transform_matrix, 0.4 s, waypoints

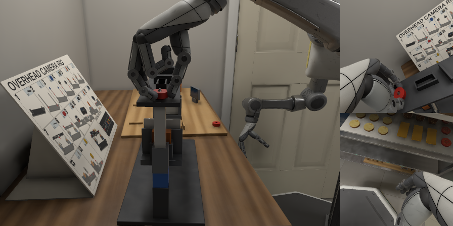R 300 -20 556, -62 1 -78, 73 36 -58, 104, tips 9 -10 133, 25 112 135, 7 113 135, -11 113 131. L 257 858 1065, 1 0 -100, -76 -65 0, 17, tips 16 -35 134, 27 -70 136, 5 -66 134, -11 -47 60. Base. Camera 7 1220 1177, 51 -79 -33, -84 -54 0
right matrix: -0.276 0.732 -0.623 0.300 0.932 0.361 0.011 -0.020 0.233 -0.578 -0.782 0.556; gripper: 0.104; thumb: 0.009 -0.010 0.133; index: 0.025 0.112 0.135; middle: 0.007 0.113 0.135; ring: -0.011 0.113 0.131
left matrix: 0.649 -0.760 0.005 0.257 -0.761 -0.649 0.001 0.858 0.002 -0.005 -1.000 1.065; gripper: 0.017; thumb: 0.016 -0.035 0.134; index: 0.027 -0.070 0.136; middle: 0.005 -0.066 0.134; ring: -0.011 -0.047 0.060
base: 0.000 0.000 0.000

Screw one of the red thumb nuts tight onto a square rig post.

right matrix: -0.276 0.732 -0.623 0.300 0.932 0.361 0.011 -0.020 0.234 -0.578 -0.782 0.556
left matrix: 0.650 -0.760 0.005 0.257 -0.760 -0.650 -0.001 0.858 0.004 -0.003 -1.000 1.065; gripper: 0.002; thumb: 0.018 -0.067 0.120; index: 0.022 -0.048 0.127; middle: 0.006 -0.054 0.129; ring: -0.011 -0.046 0.060
